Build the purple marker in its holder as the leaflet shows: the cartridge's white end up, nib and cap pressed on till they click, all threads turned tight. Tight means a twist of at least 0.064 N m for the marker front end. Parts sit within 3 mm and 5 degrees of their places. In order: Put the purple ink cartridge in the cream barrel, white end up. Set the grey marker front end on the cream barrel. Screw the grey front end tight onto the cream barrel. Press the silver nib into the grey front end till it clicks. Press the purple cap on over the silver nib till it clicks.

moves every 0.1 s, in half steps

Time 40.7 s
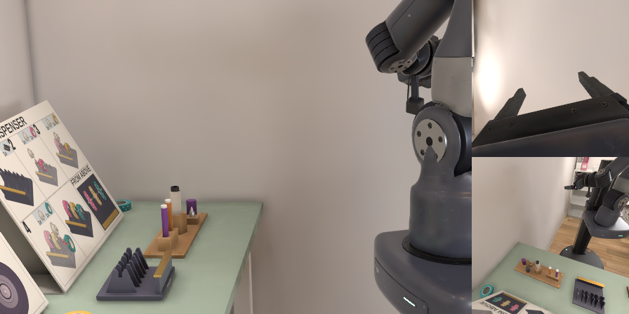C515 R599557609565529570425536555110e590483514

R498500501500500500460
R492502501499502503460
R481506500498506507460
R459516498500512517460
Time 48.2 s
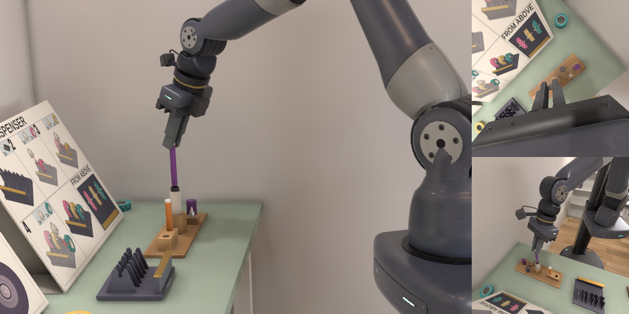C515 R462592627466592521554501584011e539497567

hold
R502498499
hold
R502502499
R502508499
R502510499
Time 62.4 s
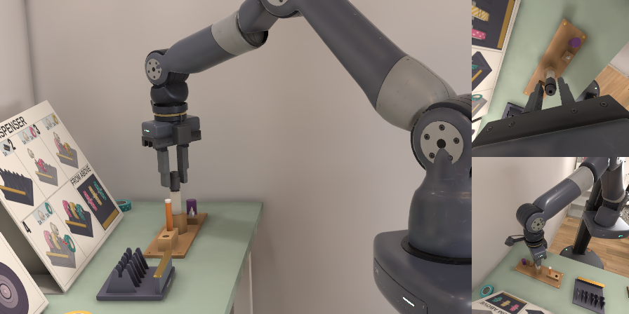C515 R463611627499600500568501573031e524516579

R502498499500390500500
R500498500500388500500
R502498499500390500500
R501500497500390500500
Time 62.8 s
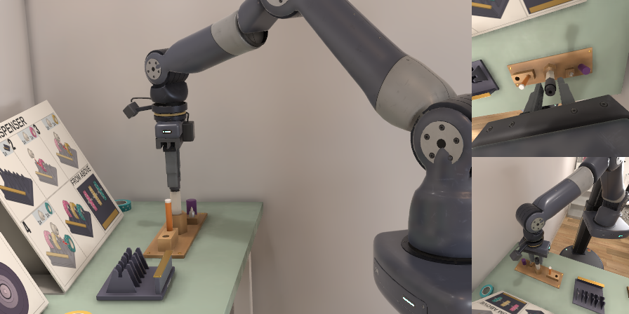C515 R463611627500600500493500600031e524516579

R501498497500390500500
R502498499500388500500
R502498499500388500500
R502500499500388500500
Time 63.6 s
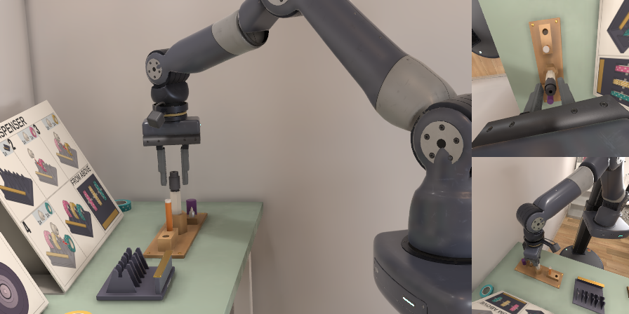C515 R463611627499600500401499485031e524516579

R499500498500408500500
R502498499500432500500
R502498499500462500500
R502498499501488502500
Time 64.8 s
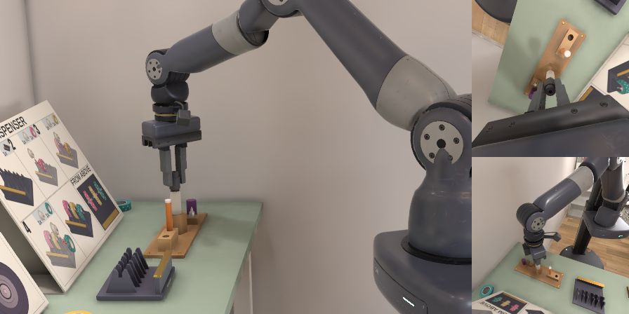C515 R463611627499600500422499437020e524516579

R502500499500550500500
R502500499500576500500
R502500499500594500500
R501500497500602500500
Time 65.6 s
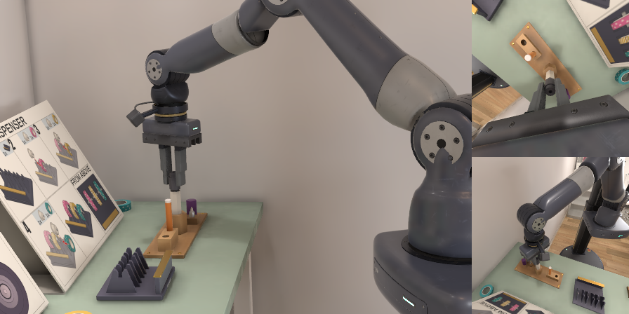C515 R463611627499600501419499558020e524516579

R502500499498604501500
R502502499498602501500
R501502497500604500500
R501502497500604500500
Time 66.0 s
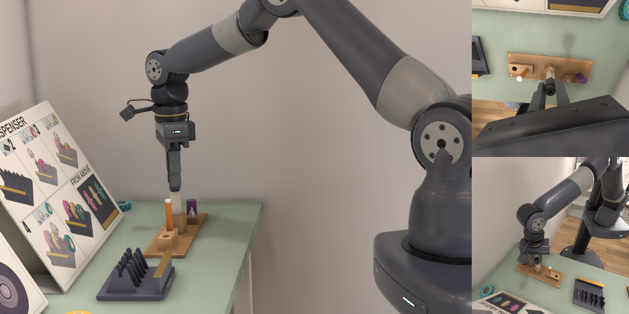C515 R463611627499600500483499598020e524516579

R501502497498604501500
R501502497498604501500
R501502497500606500500
R501502497500604500500
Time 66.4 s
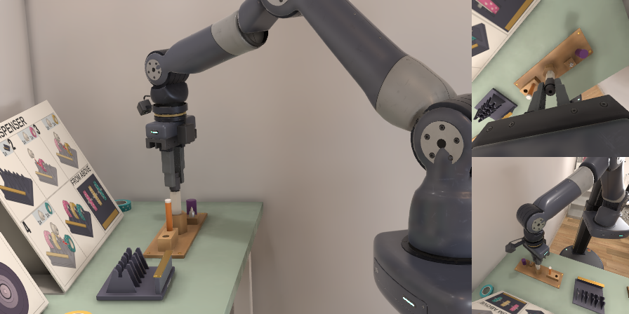C515 R463611627500600500557500582020e523516579

R501502497498602501500
R501502497499602503500
R501502497501604502500
R499502498500604500500
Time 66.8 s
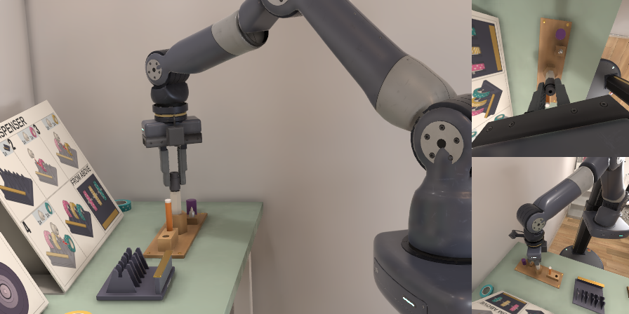C515 R463611627499600500598501520020e524516579

R499502498498604501500
R501502497501606502500
R501502497501604502500
R499502498501604502500
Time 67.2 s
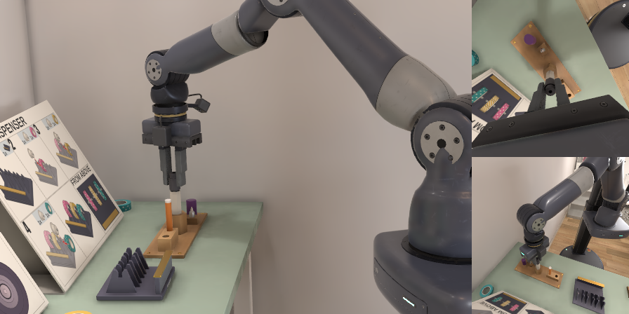C515 R463611627499600500584501445020e524516579

R499502498500604500500
R500502500500602500500
R500502500501604502500
R502502499501606502500
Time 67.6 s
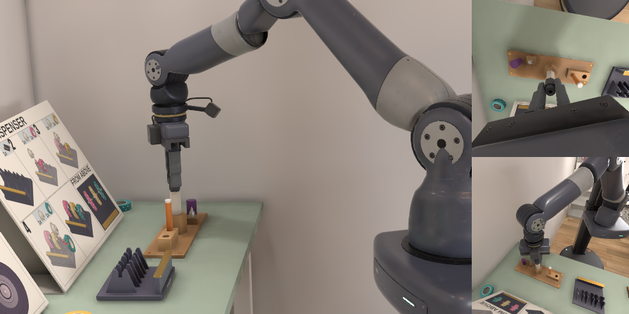C515 R463611627500600500522500402020e523517579

R502500499501602502500
R500500500500584500500
R500500500500564500500
R501500497500536500500
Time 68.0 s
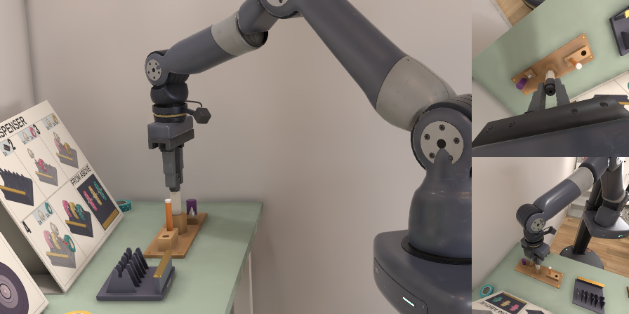C515 R463611627499600500460499409020e523517579

hold
R502500499500502500500
hold
R500500500500500500511
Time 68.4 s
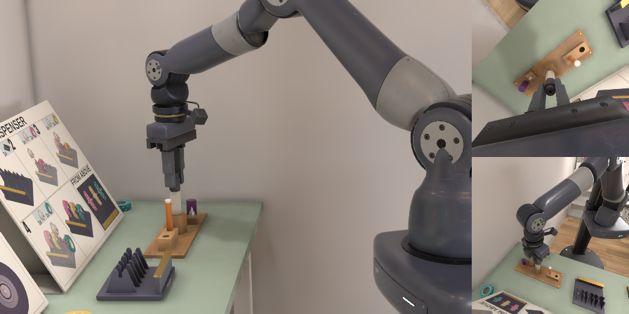C515 R463611627499600500454499411020e524516579

hold
hold
hold
R501498497500496500500
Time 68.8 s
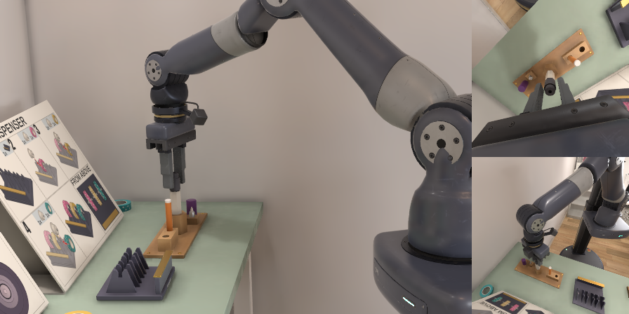C515 R463612627499600500454499411031e523517579

R501498497500474500500
R502498499500446500500
R502498499500418500500
R502500499501400502500
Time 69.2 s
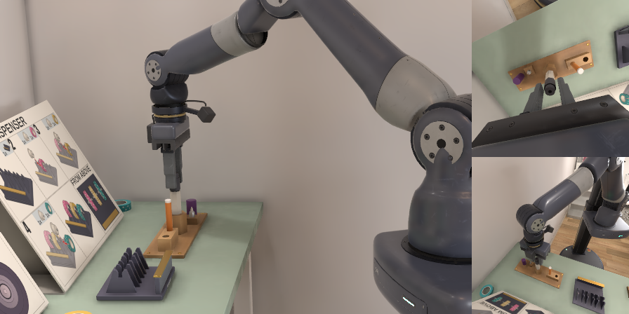C515 R463612627500600500491500400031e523517579

R502500499501394502500
R502498499500390500500
R502496499500388500500
R502498499500388500500
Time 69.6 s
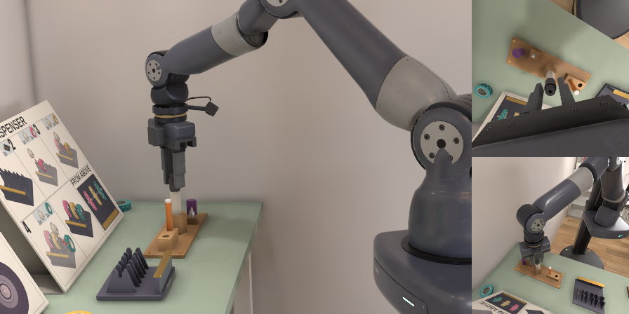C515 R463612627499600500566500425031e524516579

R502498499500390500500
R502498499500390500500
R501498497500388500500
R501498497500390500500
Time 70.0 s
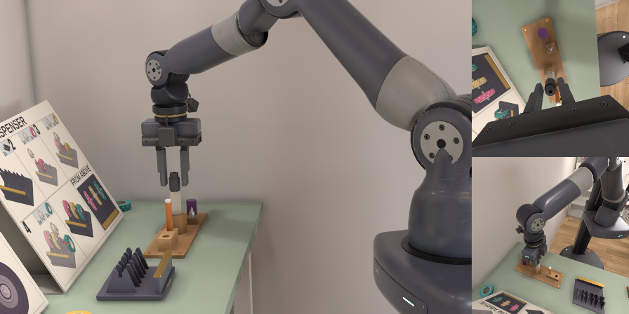C515 R463611627499600500600501497031e523517579

R502498499500388500500
R502498499500390500500
R502500499500390500500
R502500499500388500500
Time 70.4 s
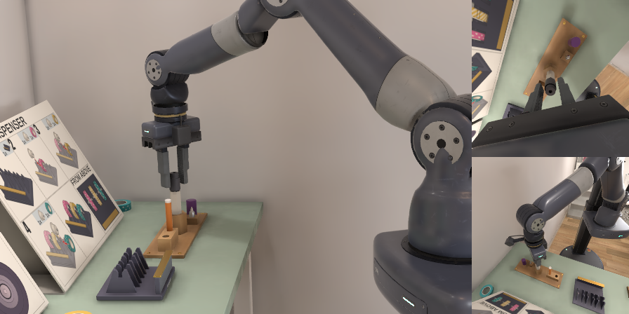C515 R463611627500600500569501572031e523517579

R502498499500388500500
R502498499500390500500
R501498497500390500500
R501498497500390500500
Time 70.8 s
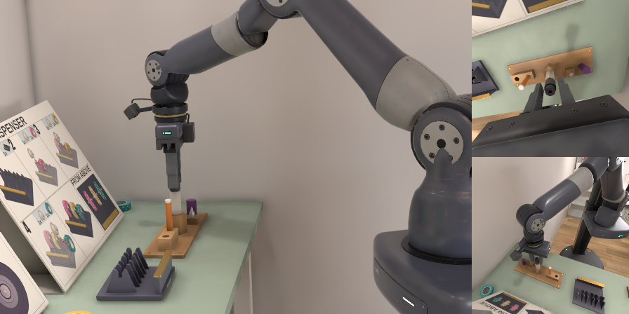C515 R463611627500600500494500600031e523517579

R502498499500388500500
R502500499500390500500
R502500499500390500500
R502498499500388500500
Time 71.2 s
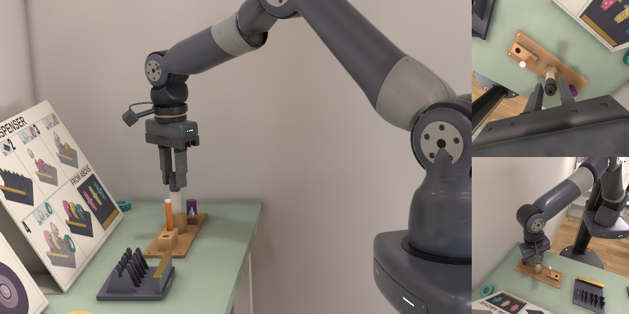C515 R464612627500600500422500563031e523517579

R502498499501390502500
R502498499501390502500
R502498499500390500500
R499498498500394500500
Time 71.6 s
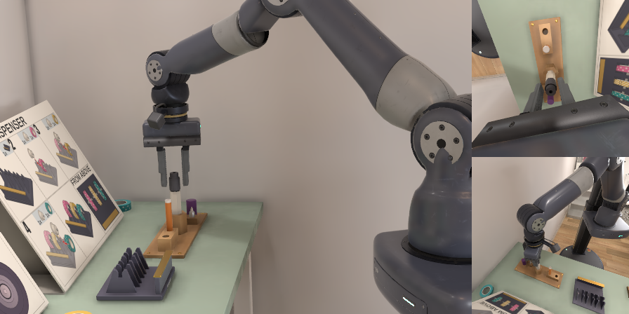C515 R464611627499600500401499485031e524516579

R499498498500408500500
R502498499500430500500
R502498499500462500500
hold
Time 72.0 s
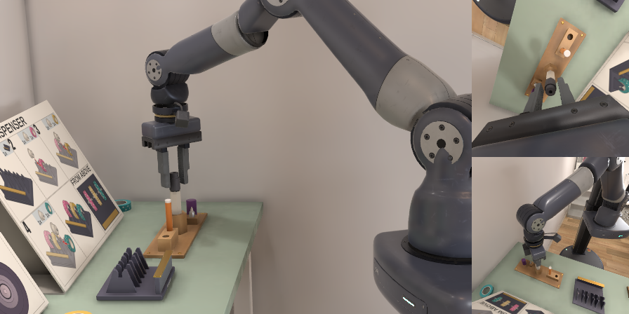C515 R463611627499600500422499438031e524516579

hold
R502500499500502500469
hold
hold
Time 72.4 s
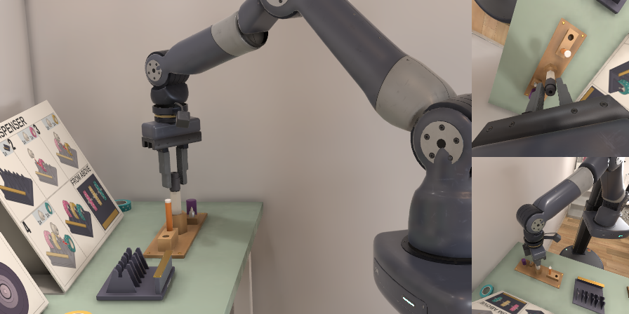C515 R463612627500600500422499438022e523517579

hold
hold
hold
R501498497501504502500
R501498497501526502500
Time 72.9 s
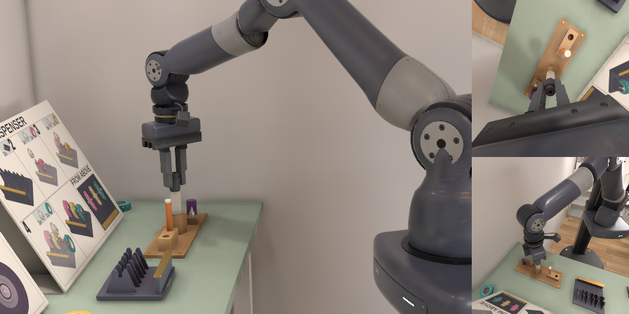C515 R464612627499600500421499439020e524516579

R502498499500552500500
R502498499500580500500
R502498499500600500500
R502498499500608500500
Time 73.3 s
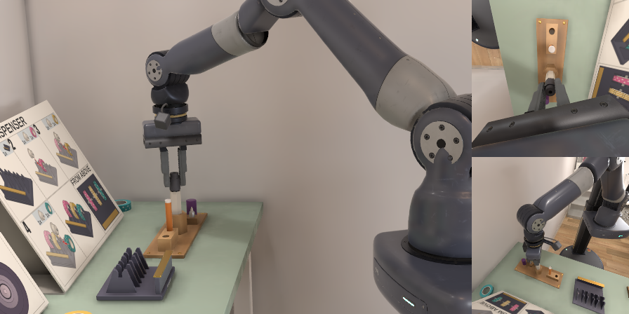C515 R464612627499600500401499489020e524516579

R502498499500610500500
R502500499500610500500
R502500499500610500500
R502500499500612500500
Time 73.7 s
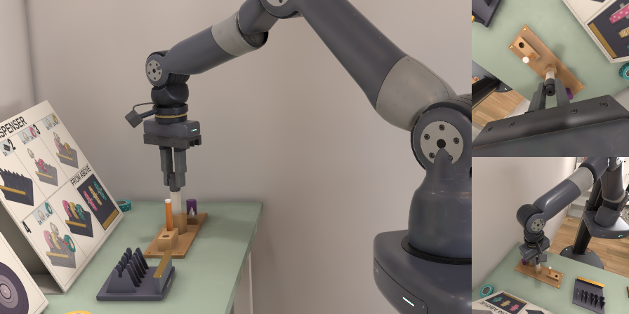C515 R463612627499600500425500566020e524516579

R502500499500612500500
R502500499500612500500
R502500499500610500500
R502500499500612500500
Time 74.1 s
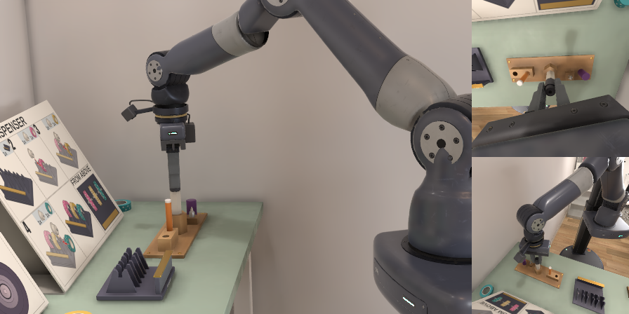C515 R463612627499600500497500600020e524516579

R502500499500612500500
R502500499499612498500
R501500497499612498500
R501500497500612500500
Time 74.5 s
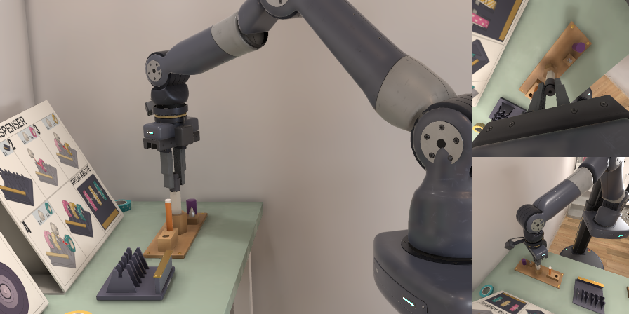C515 R463612627499600500572501569020e523517579

R502500499500610500500
R502500499500612500500
R502500499500612500500
R501500497500612500500
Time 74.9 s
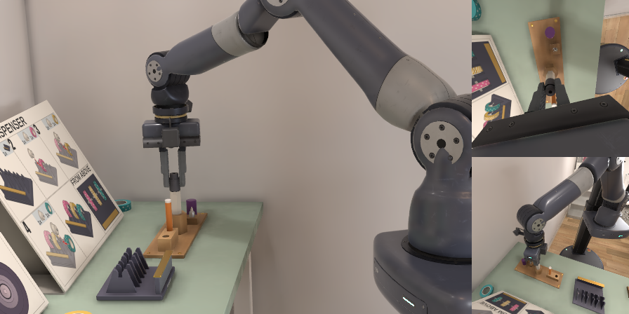C515 R463612627499600500600501493020e523516579

R501500497500610500500
R501500497500610500500
R502500499500610500500
R502500499500612500500
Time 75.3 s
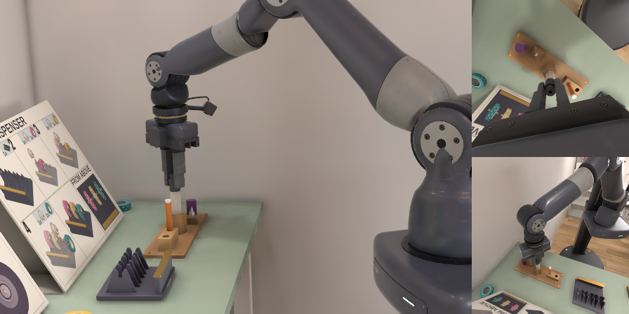C515 R463612627499600500562501422020e523517579

R502500499500610500500
R502500499500610500500
R501500497501606502500
R501500497501590502500
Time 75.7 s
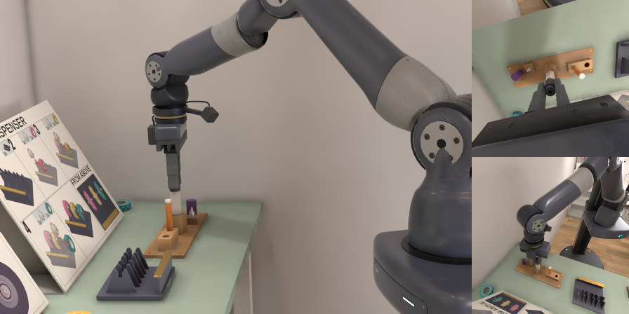C515 R463612627499600500486500401020e523516579

R502500499500570500500
R502500499500540500500
hold
hold
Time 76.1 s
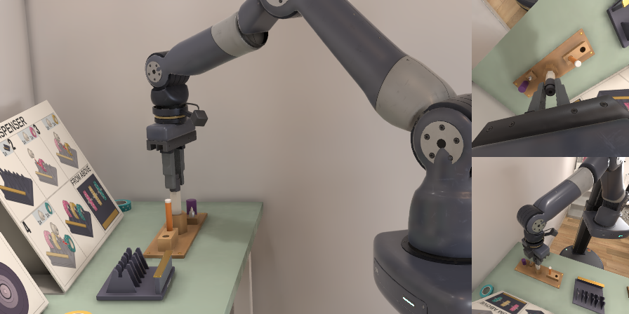C515 R463612627499600500454500411020e523517579

hold
R502500499500500500511
hold
hold
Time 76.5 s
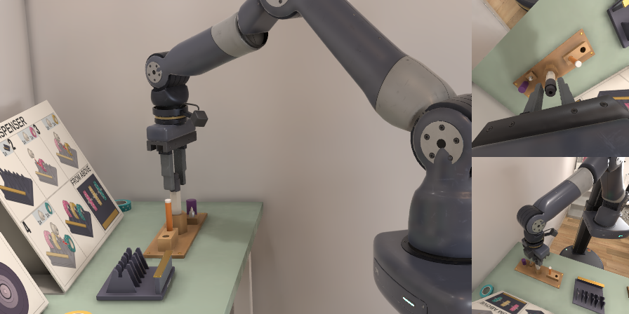C515 R464612627500600500454500411031e523517579

hold
R499496498500486500500
R499496498500462500500
R502498499500436500500
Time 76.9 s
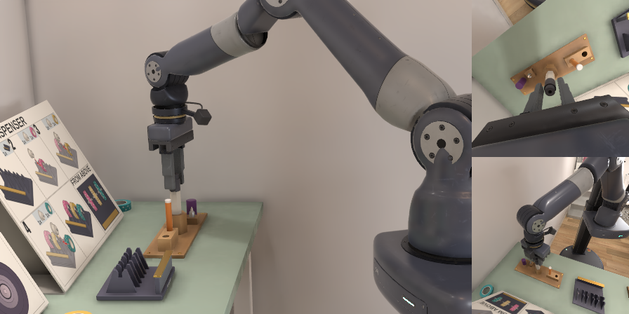C515 R463612627500600500472500404031e523517579

R502500499500414500500
R502498499500402500500
R501498497500396500500
R502498499500396500500
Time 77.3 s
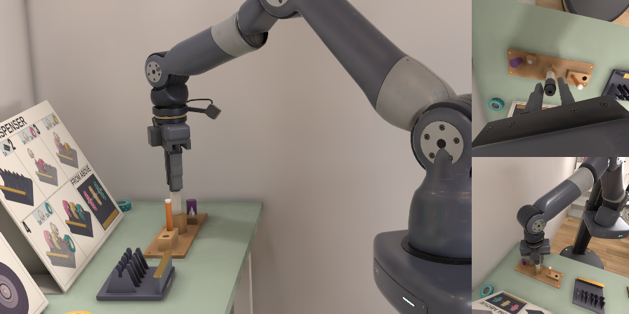C515 R463612627500600500544500410031e523517579

R502498499500396500500
R502498499500398500500
R502498499500398500500
R502498499498396501500
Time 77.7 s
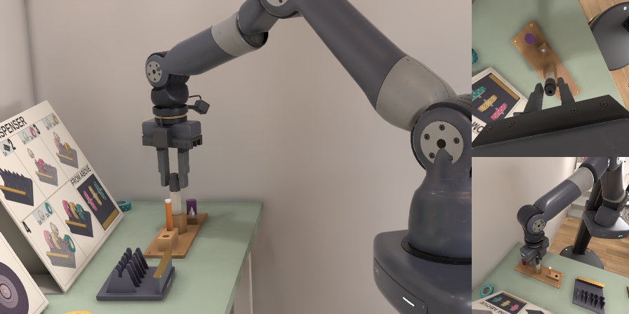C515 R464612627499600500594501466031e523516579

R501498497500394500500
R501498497500398500500
R501498497500396500500
R502500499500396500500
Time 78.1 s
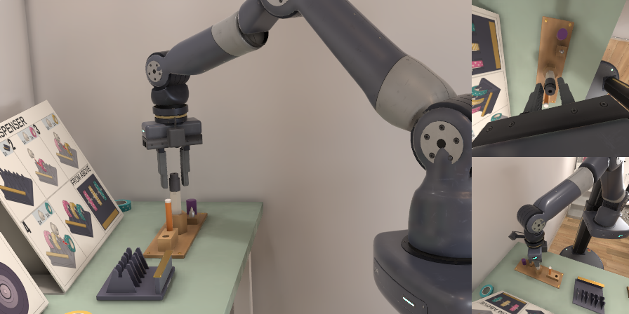C515 R464612627499600500591501542031e524516579

R500498500500396500500
R502498499500396500500
R502498499500398500500
R502498499500398500500
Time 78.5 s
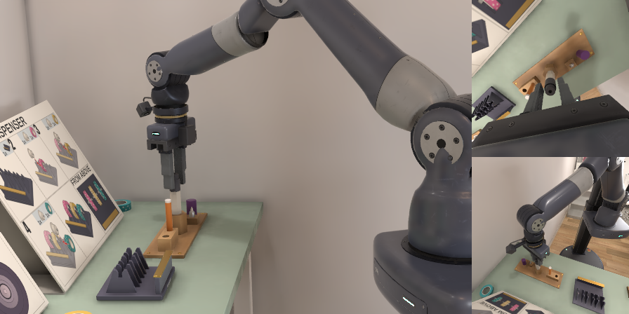C515 R464612627499600500536501593031e524517579

R502498499500396500500
R502500499500396500500
R502500499500398500500
R499498498502396499500
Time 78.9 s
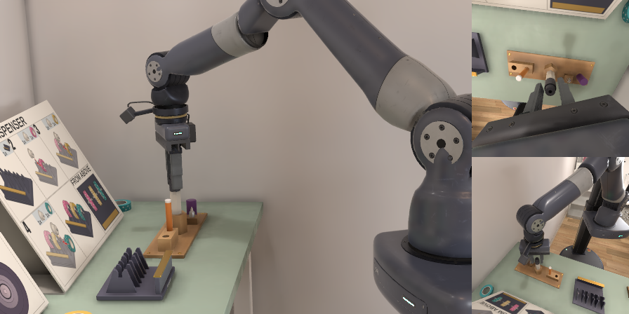C515 R464612627500600500461500592031e523517579

R499498498502396499500
R502498499500396500500
R502498499500396500500
R502498499500396500500
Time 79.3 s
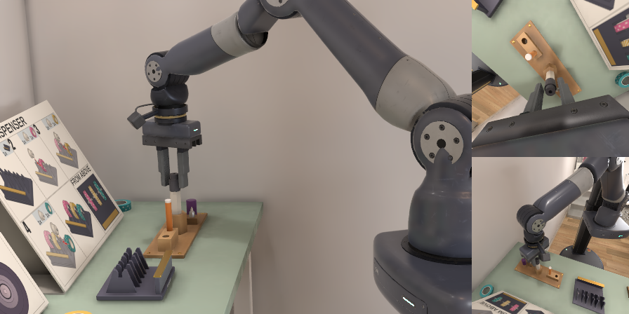C515 R463612627500600500408500538031e523517579

R501498497500396500500
R502500499500396500500
R502498499500396500500
R502498499500406500500
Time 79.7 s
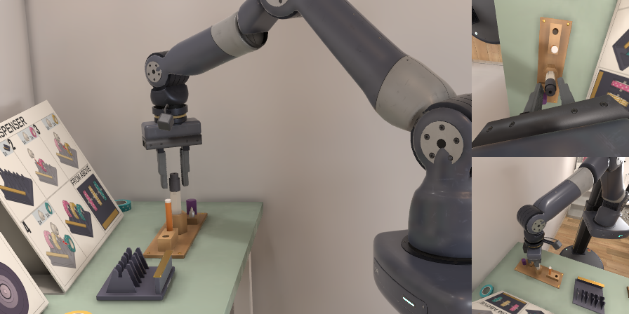C515 R463612627500600500407500464031e523517579

R502498499500424500500
R502498499500448500500
hold
R502498499500494500500
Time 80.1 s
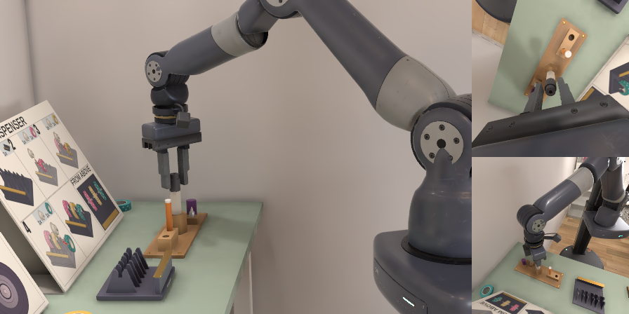C515 R464612627500600500422500437031e523517579

hold
hold
R499500498501502502469
hold
R502498499
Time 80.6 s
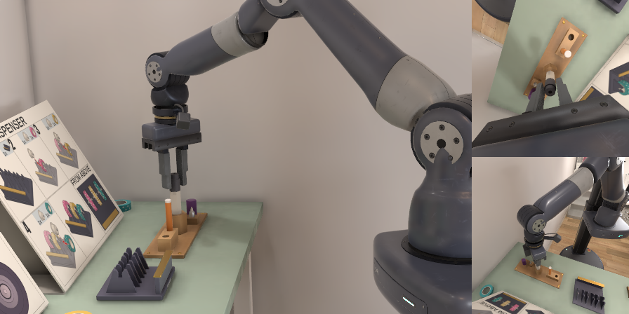C515 R463612627499600500422499437021e523516579

hold
hold
hold
R502498499500512500500
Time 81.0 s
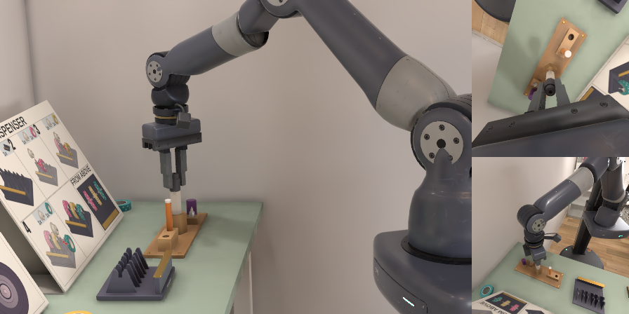C515 R463612627499600500422499438020e524516579

R502498499500536500500
R502498499499564498500
R501498497500586500500
R501498497500598500500
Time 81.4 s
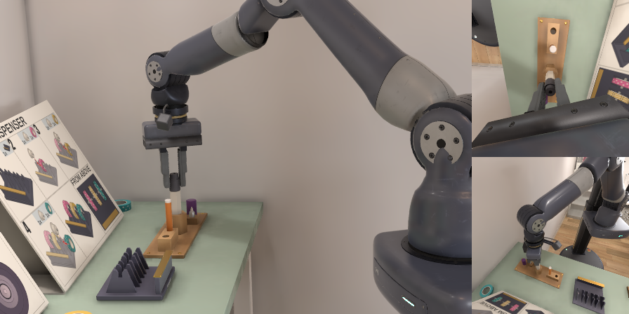C515 R463612627499600500401499485020e524516579

R501498497500602500500
R502500499500602500500
R502500499500604500500
R502500499500604500500
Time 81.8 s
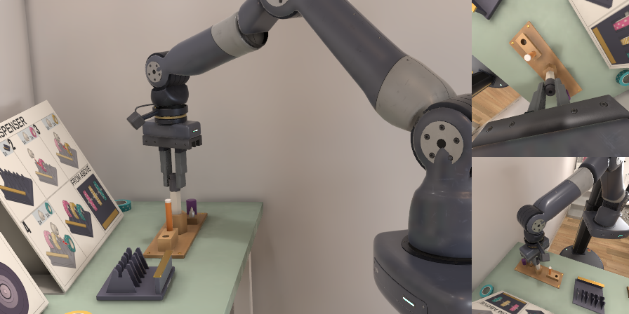C515 R463612627499600500418499557020e523517579

R501500497500604500500
R501500497500606500500
R501500497500604500500
R502500499498602501500
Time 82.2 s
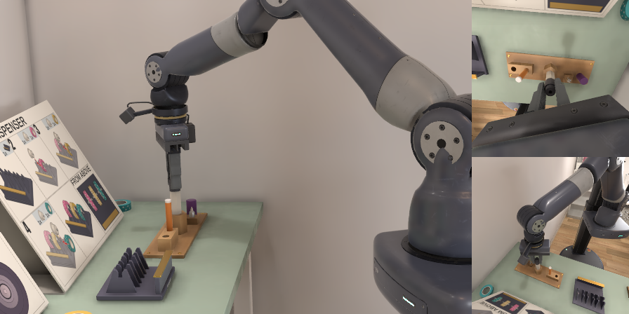C515 R463612627500600500482500598020e523517579

R502500499498604501500
R502500499500604500500
R501500497500602500500
R501498497500602500500
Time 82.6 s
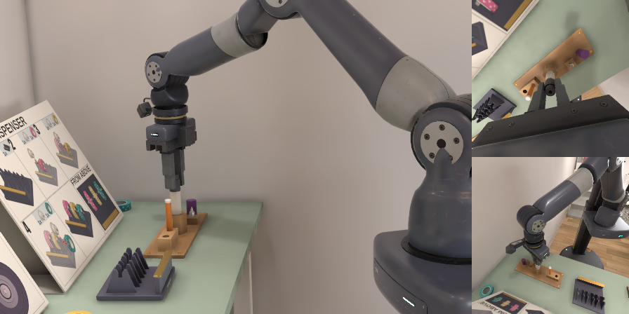C515 R463612627500600500556500583020e523517579

R502498499500602500500
R502498499501604502500
R502498499501604502500
R502498499500594500500
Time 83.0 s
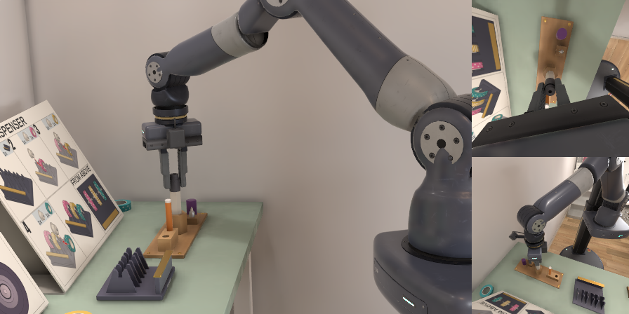C515 R463612627499600500597501523021e523517579

R502498499500578500500
R502498499500554500500
R502498499500526500500
hold
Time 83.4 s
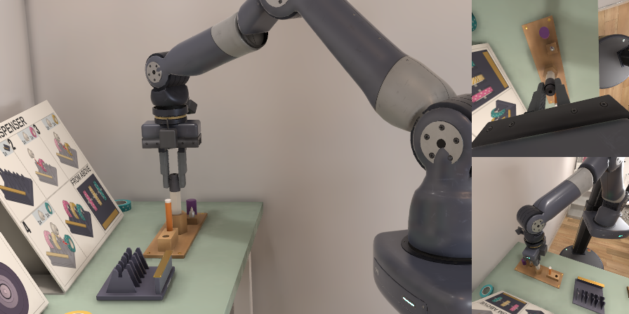C515 R463612627499600500600501491020e523517579

hold
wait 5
R502498499500500500511
hold
hold
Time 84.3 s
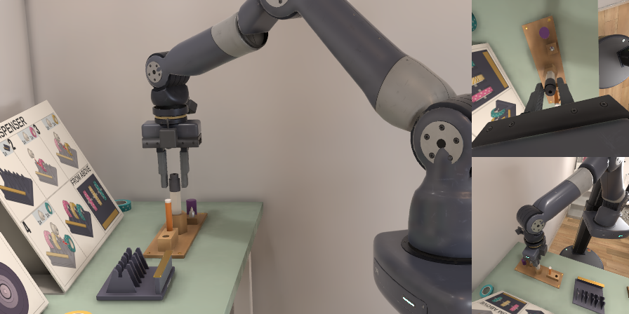C515 R464612627499600500600501491031e523517579

R502498499
R502498499500488500500
R502498499500468500500
R502498499500442500500
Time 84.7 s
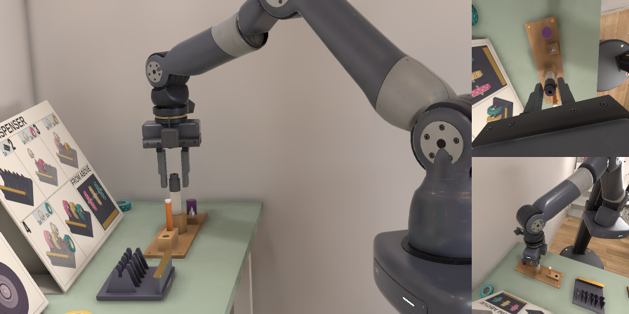C515 R464612627500600500600501502031e523517579

R502500499500420500500
R501500497500408500500
R501498497501404502500
R502498499501414502500
